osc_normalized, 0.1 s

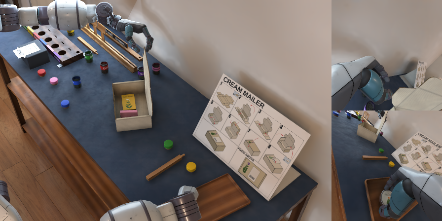R 775 -474 26, 0 1 -100, 58 81 1, 53, tips 21 19 154, 30 90 155, 6 94 154. L 872 303 181, 0 -88 -47, -100 0 0, 24, tips 21 -36 153, 29 -80 154, 6 -80 154. Base. Camera 453 -1180 1324, 24 66 -71, 94 -34 0

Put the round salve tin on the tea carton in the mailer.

[0.000, 0.000, 0.000, 0.000, 0.000, 0.000, 0.40, 0.006, 0.031, -0.006, 0.000, -0.018, -0.005, 0.000, -0.012, -0.006, 0.000, 0.000, 0.000, 0.000, 0.000, 0.000, 0.59, 0.000, 0.000, 0.000, 0.000, 0.000, 0.000, 0.000, 0.000, 0.000, 0.000, 0.000, 0.000]
